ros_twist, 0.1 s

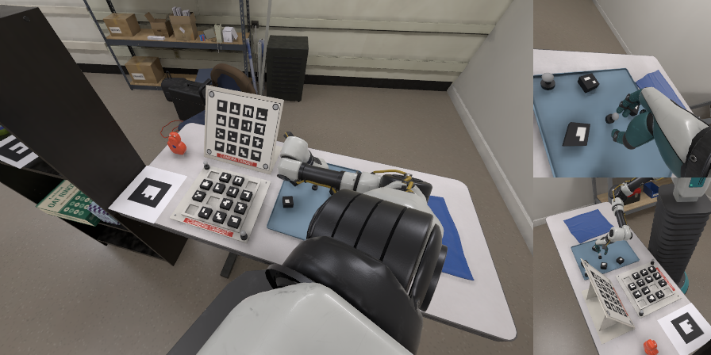R 231 -579 79, -1 1 -100, -56 -83 0, 32, tips 15 23 124, 24 70 126, 6 70 125, -10 40 66, -21 39 59. Base. Head -50 51. Camera 41 -65 732, 40 -48 -78, -77 -64 0

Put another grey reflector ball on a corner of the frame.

twist: {linear: {x: -0.029, y: -0.027, z: -0.020}, angular: {x: 0.02, y: -0.04, z: -0.05}}
gripper: {position: 0.032}
thumb: {thumb_x: 0.000, thumb_y: 0.000, thumb_z: 0.000}
index: {index_x: 0.000, index_y: 0.000, index_z: 0.000}
middle: {middle_x: 0.000, middle_y: 0.000, middle_z: 0.000}
ring: {ring_x: 0.000, ring_y: 0.000, ring_z: 0.000}
little: {little_x: 0.000, little_y: 0.000, little_z: 0.000}
cmd_vel: {linear: {x: 0.000, y: 0.000}, angular: {z: 0.00}}
head: {pan: 0.00, tilt: 0.00}
